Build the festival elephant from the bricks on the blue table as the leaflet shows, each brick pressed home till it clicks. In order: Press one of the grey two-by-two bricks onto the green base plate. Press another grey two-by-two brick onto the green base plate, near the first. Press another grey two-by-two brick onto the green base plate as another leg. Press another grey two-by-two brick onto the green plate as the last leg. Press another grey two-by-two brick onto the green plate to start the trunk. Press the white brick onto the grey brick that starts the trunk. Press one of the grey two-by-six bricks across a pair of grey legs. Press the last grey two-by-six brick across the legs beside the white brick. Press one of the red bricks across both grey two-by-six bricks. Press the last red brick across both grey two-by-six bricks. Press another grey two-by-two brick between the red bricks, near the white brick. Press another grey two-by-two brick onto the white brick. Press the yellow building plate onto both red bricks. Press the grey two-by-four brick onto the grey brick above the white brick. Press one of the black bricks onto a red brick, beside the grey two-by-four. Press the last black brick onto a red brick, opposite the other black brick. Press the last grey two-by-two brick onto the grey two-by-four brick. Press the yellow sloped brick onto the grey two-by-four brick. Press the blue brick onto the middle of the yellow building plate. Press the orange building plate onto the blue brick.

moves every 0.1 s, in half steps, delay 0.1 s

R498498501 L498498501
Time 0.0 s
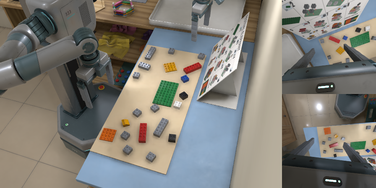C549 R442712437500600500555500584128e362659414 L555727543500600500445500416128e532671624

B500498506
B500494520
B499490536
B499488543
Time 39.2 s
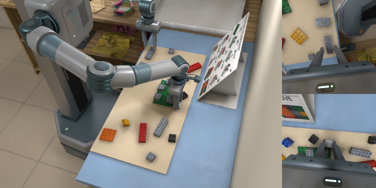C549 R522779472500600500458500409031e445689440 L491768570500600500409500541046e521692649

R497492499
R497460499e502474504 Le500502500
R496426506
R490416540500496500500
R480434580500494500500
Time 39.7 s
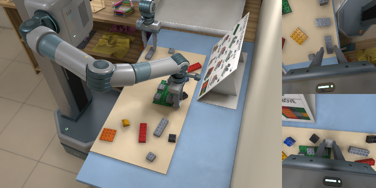C549 R522772472501600500458500409031e445683440 L491768570500600500409500541046e521692649

R476464613498492501500
R474484627500492500500
R473500630501492502500
R472512624501492502500
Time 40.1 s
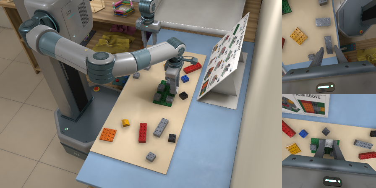C549 R519766488501600499461500408031e448679444 L491768570500600500409500541046e521692649

R477522602501492502500
R482528575
R489528543
R493522519
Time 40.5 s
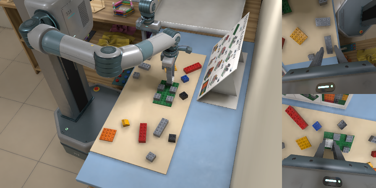C549 R515769506500600499465499406031e454681451 L491768570500600500409500541046e521692649

R497514504
R497506499
hold
hold
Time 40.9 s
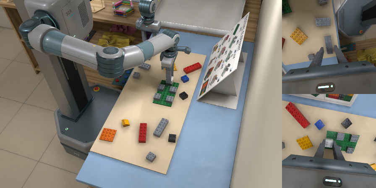C549 R515772509500600500466500406031e455683453 L491768570500600500409500541046e521692649

R497510499
R497520499
R497522499
R497516499
R497508499
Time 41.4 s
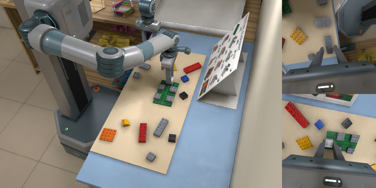C549 R515773509500600500466500406031e455683453 L491768570500600500409500541046e521692649

R497502499
R497500499
hold
hold
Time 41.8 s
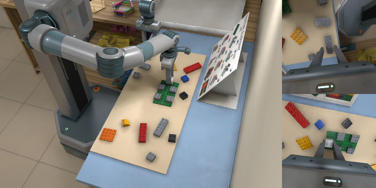C549 R515773509500600500466500406031e455683453 L491768570500600500409500541046e521692649

R498500501500500500510
R498500501500500500508
R497494499
R497476499
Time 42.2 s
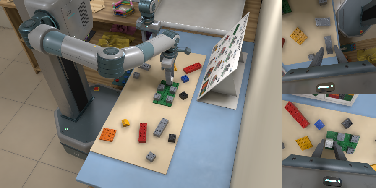C549 R515773509500600500466500406039e455684453 L491768570500600500409500541046e521692649

R496456495500498500500
R492448475500486500500
R486454451500472500500
R483468431502462499500
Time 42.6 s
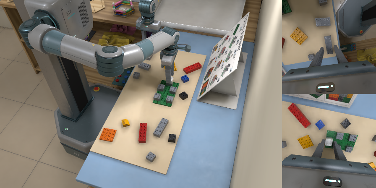C549 R515768508500600500468500405039e454680452 L491768570500600500409500541046e521692649

R480482425502456499508e461490450
R481492423500456500500
R480496425500454500500
R481498423500456500500
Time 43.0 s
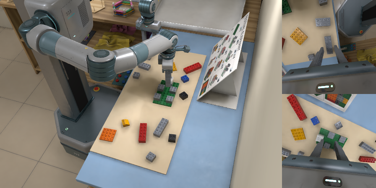C549 R512764494500600500494500400047e446678441 L491768570500600500409500541046e521692649

R481498423500456500500
R481500423500456500500
R480502425498456501500
R479504424498456501500
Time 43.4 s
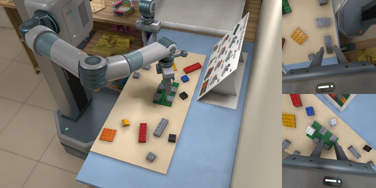C549 R509764483500600500518500402047e440679435 L491768570500600500409500541046e521692649

R481504423500456500500
R481506423500456500500
R482506424500454500500
R482508424500454500500
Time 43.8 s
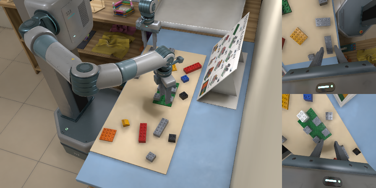C549 R506765470500600500543500410047e433680429 L491768570500600500409500541046e521692649

R482508424500456500500
R482510424499456498500e466510474
R482512424499456498500e466510476
R482516424499456498500e467510478
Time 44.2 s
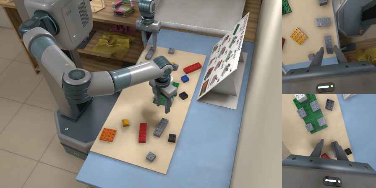C549 R503767455500600500568500427047e425682422 L491768570500600500409500541046e521692649

R481520427498456501500
R483526435498462501500
R486528447500468500500
R491522467500480500500
